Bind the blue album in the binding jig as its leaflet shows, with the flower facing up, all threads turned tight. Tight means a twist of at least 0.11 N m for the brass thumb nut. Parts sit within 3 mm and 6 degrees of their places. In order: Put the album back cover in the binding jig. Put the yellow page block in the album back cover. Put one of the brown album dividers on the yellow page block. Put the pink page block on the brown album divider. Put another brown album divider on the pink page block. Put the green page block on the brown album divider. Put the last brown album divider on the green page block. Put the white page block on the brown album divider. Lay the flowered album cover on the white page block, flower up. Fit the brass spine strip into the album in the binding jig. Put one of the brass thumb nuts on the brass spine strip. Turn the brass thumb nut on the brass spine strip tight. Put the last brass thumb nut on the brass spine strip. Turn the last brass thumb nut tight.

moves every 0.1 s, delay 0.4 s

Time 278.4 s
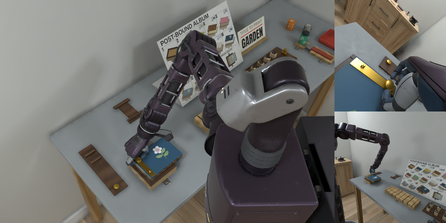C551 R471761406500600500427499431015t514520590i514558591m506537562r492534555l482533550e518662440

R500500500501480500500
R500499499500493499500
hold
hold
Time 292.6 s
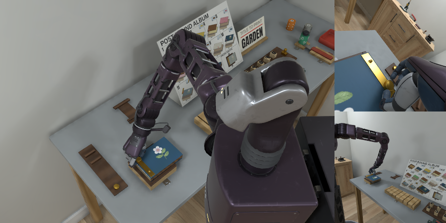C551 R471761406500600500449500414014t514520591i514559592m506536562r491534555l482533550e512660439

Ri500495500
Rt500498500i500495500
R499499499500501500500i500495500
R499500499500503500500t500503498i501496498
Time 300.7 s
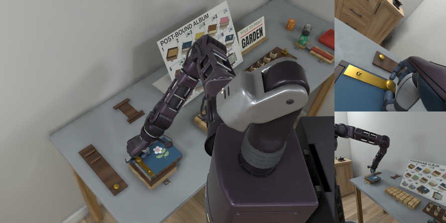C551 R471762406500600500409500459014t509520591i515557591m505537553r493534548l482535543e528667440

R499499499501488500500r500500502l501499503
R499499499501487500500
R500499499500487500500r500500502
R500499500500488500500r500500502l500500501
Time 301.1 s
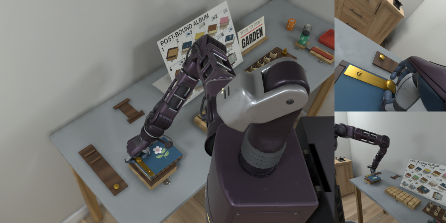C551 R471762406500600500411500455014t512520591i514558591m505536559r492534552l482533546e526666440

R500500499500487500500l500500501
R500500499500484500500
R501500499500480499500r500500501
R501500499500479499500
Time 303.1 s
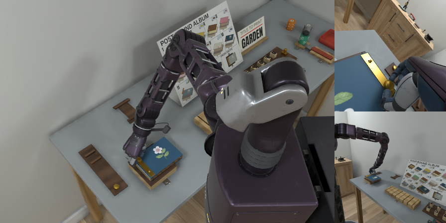C551 R471761406500600500444500417010t514522591i515552592m505536563r492534556l482533550e513660439

R500500499500512500500r500500498
R500500499501512500500t505515493i503486492m500500497r500500498l500500498
R501500499501512500500t504517492i501484490r500500498l500500498
R500500499500512500500m500500497r500500498
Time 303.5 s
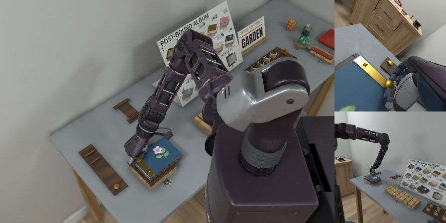C551 R471762406500600500425500434007t512524590i515551591m505536559r492534553l483533547e519662440

R500500500500513500500r500500498l500501498
R500500500500518500500t506517491m500501498r500501498
R500500499500521500500
R500499500500515501500
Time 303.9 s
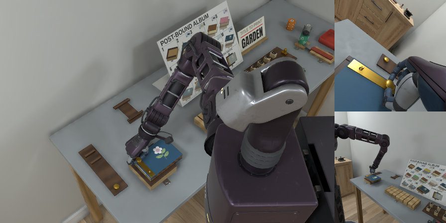C551 R471762406500600500415500447006t511525590i515552591m505536556r492534550l482533545e526666440

Rt506513494i502487493
Rt502504498i501495498
Rt500499500i500501500
Rt500496500i500503500
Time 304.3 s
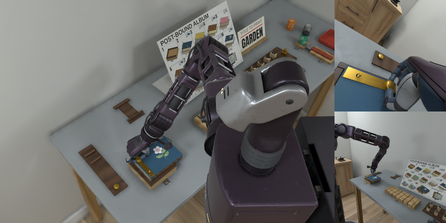C551 R471762406500600500405500470007t510525590i515552591m505537553r492534548l482534543e531669440

Rt499494501i499504499
hold
Rt500499500i500503500m500499501r500500501l500500501
Rt503501499m500499504r500499503l500499503
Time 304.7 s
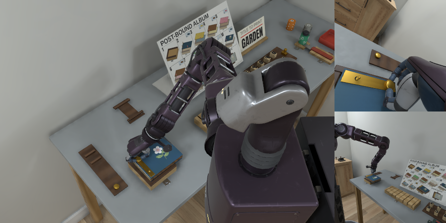C551 R471762407500600500404500472008t510525590i515553592m505537553r492534548l482534543e531669440

R500500499500499500500i500502500m500500505
R500500499500493500500t503500500m500500505l500499505
R500500499501487499500t502500500m500500505r499501504
R500499499500483499500m500500504
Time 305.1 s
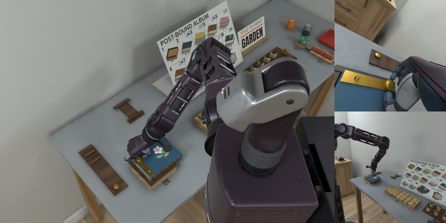C551 R471761406500600500404500472014t510520591i514557591m505537554r492534549l482534544e531669440

R499499499500482500500t501500500
R499499499500484500500r500500502l500500501
R500499499500487500500
R500499499500489500500
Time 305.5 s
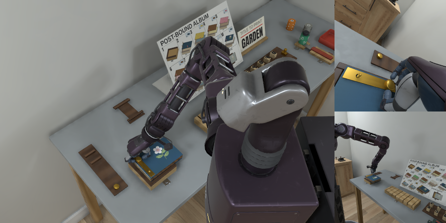C551 R472762406500600500410500457014t513521590i514558591m505536561r491534553l482533549e528667440

R501500499500489500500
R500500499500490500500
R501500499500490500500
R501500499500490499500
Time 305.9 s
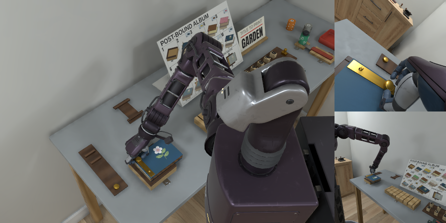C551 R471761406500600500419500441014t514521590i514558591m505537562r491534555l482533550e522663441

R501501499500490499500
R500500498500483500500e487499497
R500500498501471500500e486501496
R501500499501472499500
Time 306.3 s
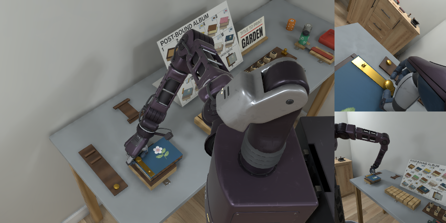C551 R471761406499600500429499430014t514521590i514558591m505537562r492534555l482533550e516661440

R500500500501484499500
R500500499500495500500
hold
hold
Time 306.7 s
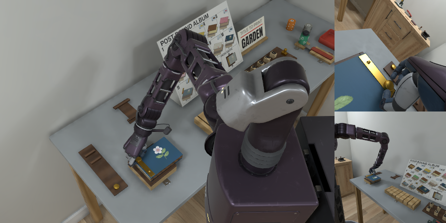C551 R471761406500600500453500412014t514521590i514558591m505537562r492534555l482533550e511660439

hold
Rt501505500i500495500
hold
hold
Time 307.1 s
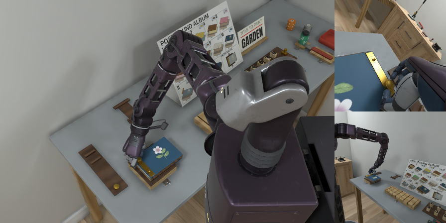C551 R471761406500600500460500408014t514521590i514558591m505537562r492534555l482533550e510661438

R500499499t500498500i501495500
hold
Rt500502499i501497499
Rt501510496i502492495m500500498r500500498l501500498
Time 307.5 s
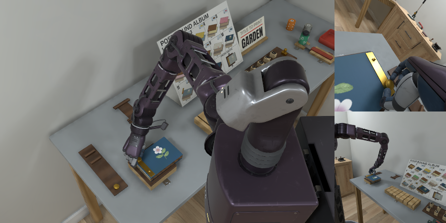C551 R471761406500600500460500408009t514524591i515554591m505537562r492534555l482533550e510661439

Rt502517493i503487491m500500497
Rt502516492i503486491r500500498
Rt502517492i501484491m500500497r500500498l501500498
R500499499500501500500i499484491m500500497r500500498e505503501
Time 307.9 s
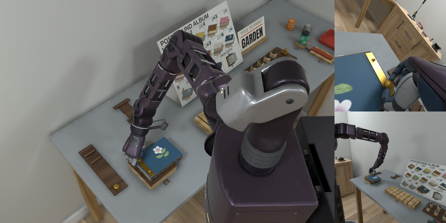C551 R471761406500600500460500408008t514523590i516552591m505537562r492534555l482533550e510661438

R499499499500503500500r500500498l501500498
R499500500501509500500m500500497r500500498l500500498
R499500499501517500500
R498501499500523500500m500500498r500500498l500500498
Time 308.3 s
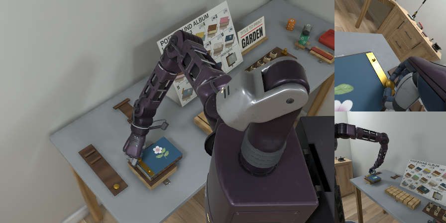C551 R471761406500600500460500408007t514525590i515552591m505537558r492534552l483533547e511661439

R498501500500525500500
R498501500500523500500m500501498r500501498l500501498
R498501501500519500500
R498501501500516500500
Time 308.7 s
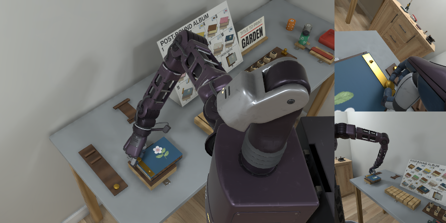C551 R472761406500600500442500419007t512525591i515551591m505537555r492534550l482533545e515661440

R498501501501516499500t508517491r500501499l500501499
R498501501501518499500
R498501502500520500500
R498501502500516500500
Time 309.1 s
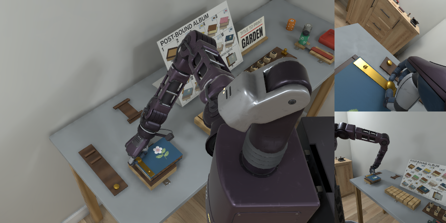C551 R472761406500600499422499438007t510525591i515552591m505538553r492535548l482534543e521663440

Ri503485492l500501500
R498500503t504509496i501492496
Rt501500500i501500500l500499500
Rt500497500i500502500l500499500
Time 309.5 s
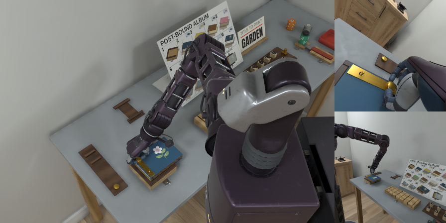C551 R472761405500600499409500458007t511524591i516551591m505538553r492535548l482535543e527666440

Rt497494501i500505500
Rt497495500
Rt499498500i500503500
Rt501501499i499503500m500499503r500500501l501499503
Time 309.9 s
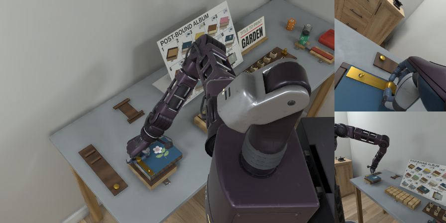C551 R472761406500600500409500459009t513523591i516552592m505538553r492535548l482534543e527666440

Rt503501499m500499506r500497503
R500500499500497500500m500498506r500499505l501499505
R500500499500492500500m500500505
R500500499500489500500m500500504r500500503l500500503
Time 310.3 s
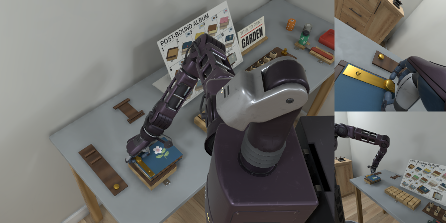C551 R471761406500600500409500460015t510519591i515557591m505537553r492535548l482534543e527666440

R499500499500488500500t501501500
R499499499500488500500r500500502l500500502
R500499499500488500500r500500502
R501499499500488500500
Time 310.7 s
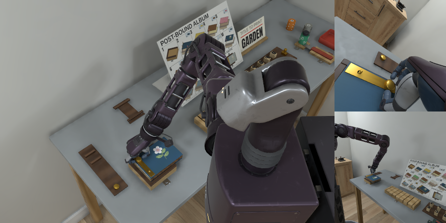C551 R471762406500600500413500451015t513520590i514558591m505536560r492534553l482533548e525665440

R500500499500485500500
R500500499500481500500
R500500499500478500500
R501500499501479499500
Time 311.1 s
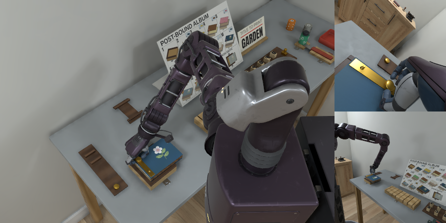C551 R471761406500600500423500437014t514521590i514558591m505536562r492534555l482533550e520662440

R501500499501486499500e493500498
R500500499500494500500
R501500500
R500499499500500500500
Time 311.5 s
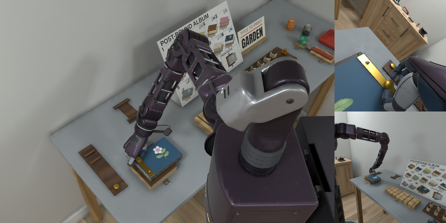C551 R471761406500600500444500417014t514521590i514558591m505536562r492534555l482533550e513660439

hold
hold
Rt500503500i500497500
Rt501505500i501495500
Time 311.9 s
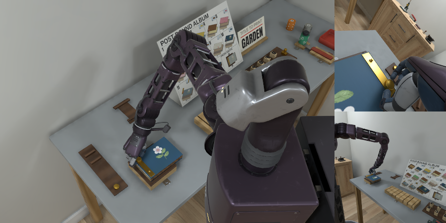C551 R471761406500600500449500414014t514521590i514558591m505536562r492534555l482533550e513661439

hold
Rt500499500i500495500
Rt500497500i500495500
Rt500503498i500496498
Rt501511495i502491494m500500498r500500498l500500498
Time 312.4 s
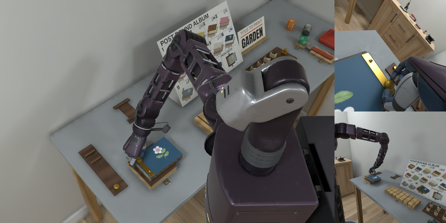C551 R471761406500600500449500414010t514523591i515555591m505536562r492534555l482533550e512661439

Rt502517492i503486490m500500497
R500499500t502516493r500500497l501500498
Rt502517492i503484491m500500497l501500498
Rm500500497r500500498
